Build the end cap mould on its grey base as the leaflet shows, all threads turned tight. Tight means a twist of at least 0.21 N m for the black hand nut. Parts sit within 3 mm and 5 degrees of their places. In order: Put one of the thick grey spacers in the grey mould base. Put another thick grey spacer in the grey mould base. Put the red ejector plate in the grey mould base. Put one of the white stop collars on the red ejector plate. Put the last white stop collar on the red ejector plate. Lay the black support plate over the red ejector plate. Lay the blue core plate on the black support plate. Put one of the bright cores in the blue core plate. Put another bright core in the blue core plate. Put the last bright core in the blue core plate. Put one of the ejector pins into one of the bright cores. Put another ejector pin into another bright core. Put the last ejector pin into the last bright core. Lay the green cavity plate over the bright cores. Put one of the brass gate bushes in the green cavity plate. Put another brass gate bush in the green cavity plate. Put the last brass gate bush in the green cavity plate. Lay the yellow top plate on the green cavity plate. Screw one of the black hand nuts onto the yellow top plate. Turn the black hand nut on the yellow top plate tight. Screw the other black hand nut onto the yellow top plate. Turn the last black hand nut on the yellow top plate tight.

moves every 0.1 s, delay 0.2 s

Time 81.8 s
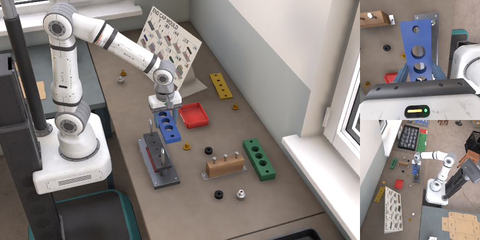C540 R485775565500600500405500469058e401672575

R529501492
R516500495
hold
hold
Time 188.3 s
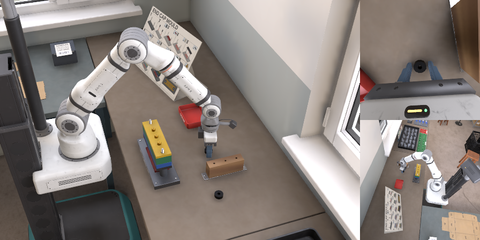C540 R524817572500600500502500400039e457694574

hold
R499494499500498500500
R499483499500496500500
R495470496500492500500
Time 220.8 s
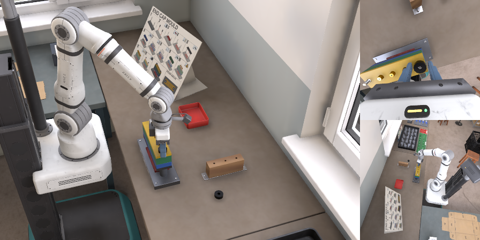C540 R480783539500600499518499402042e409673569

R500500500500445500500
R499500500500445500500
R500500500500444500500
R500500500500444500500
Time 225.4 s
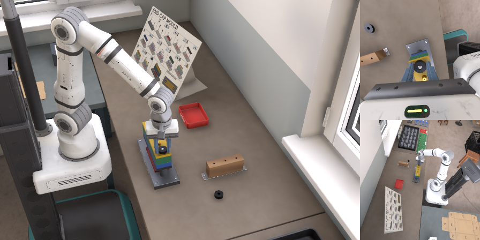C540 R480783539500600499401500488031e409673569

hold
hold
hold
hold
R499500500
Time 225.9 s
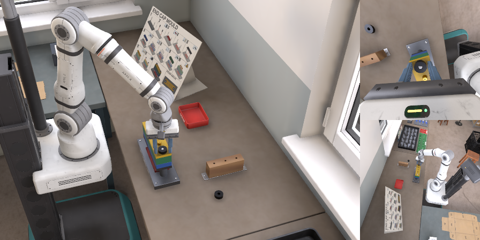C540 R480784539500600499401500489044e409673569

R500494500500500500500
R500483500500498500500
R508477496500494500512
R520479491500487500500
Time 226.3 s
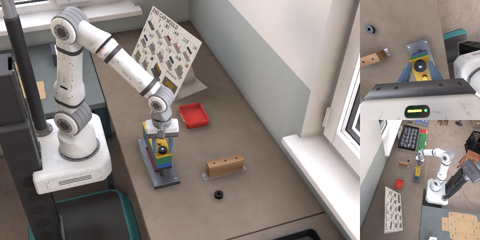C540 R480782539500600499401500489044e408673569

R530490486500482500500
R533502485501480500500
R532511485501481500500
R530515486500481500500
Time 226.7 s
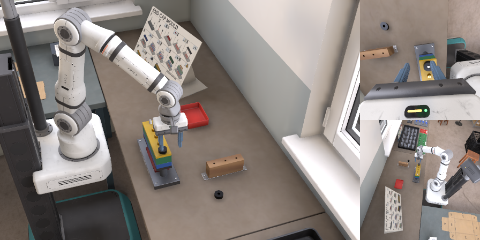C540 R489775535500600499405500470056e411674568

R528516488500480499500
R527517488500480499500
R526517487500481500500
R526516488500481500500
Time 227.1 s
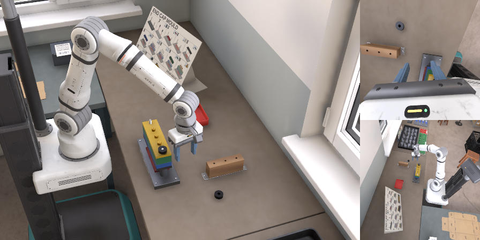C540 R502781529500600500418500443056e425678562

R526516488500481499500
R527517488500481499500
R527518488500480500500
R527519488500480500500
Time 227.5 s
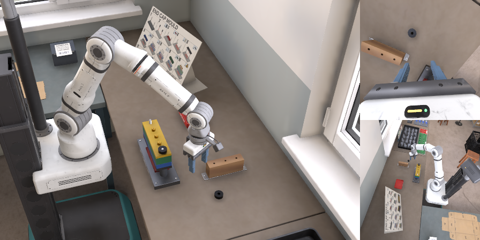C540 R513788524500600500437500423056e437684557

R527521487500481499500
R528524487500481499500
R524525489500483500500
R517524493500487500500
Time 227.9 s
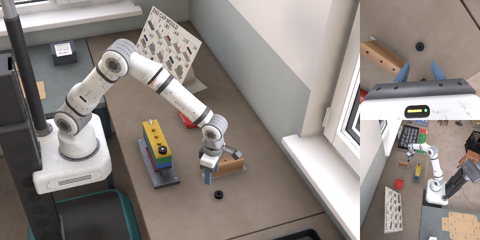C540 R525797519500600500461501408056e449692552

R509517496499492499500
R503508498499496499500
hold
hold
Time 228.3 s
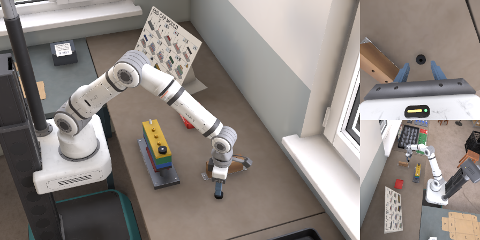C540 R531806516500600500478500402056e458700548

hold
R500507500
R499514499
R499520499
R499521499500501500500
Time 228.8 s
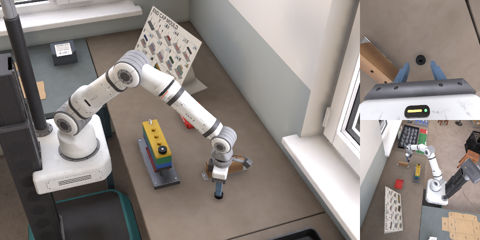C540 R531807516500600500478500402056e458700548

R500518500
R500514500
hold
R500502500
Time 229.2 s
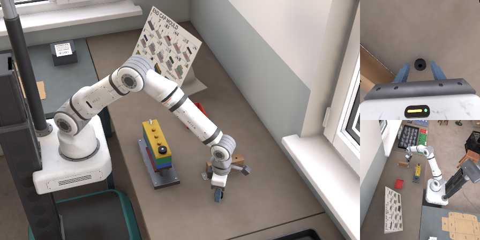C540 R531815515500600500477500403056e461704546

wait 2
R500500500500500500460
R500499500500500500460
R500499500500500500460
R500500500500500500460
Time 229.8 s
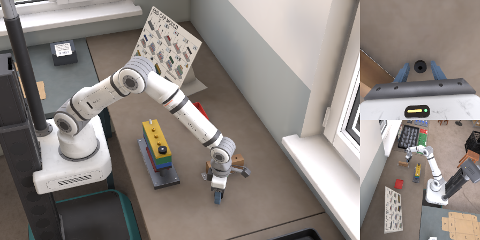C540 R531817515500600500477500403056e462704546

R499500500500500500460
R500500500500500500463
hold
hold
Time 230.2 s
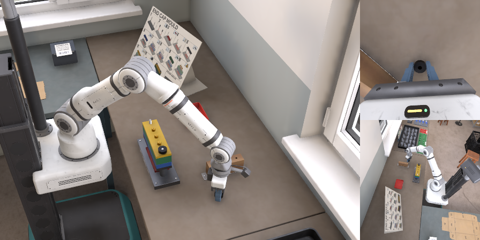C540 R531817516500600500477500403030e462704546

R499493501500499500500
R497483502500496500500
R492472508500492500500
R483464518500488500500
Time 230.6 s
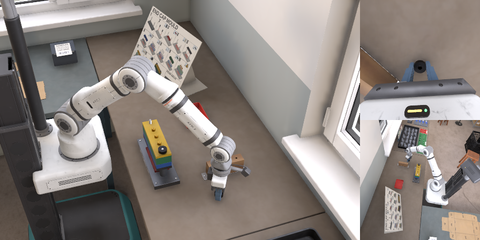C540 R531815516500600500479500402030e462704546

R475463526500484500500
R471467531500482500500
R469474533501481501500
R469478533501481501500
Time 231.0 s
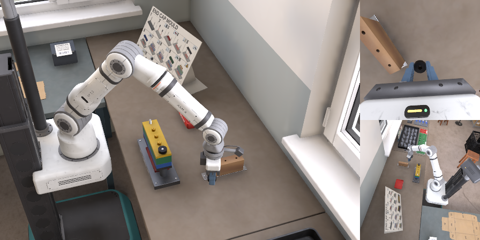C540 R523801524501600499498499400030e452694552

R469480533500481500500
R470481532500481500500
R470482532501481500500
R471483531501481501500
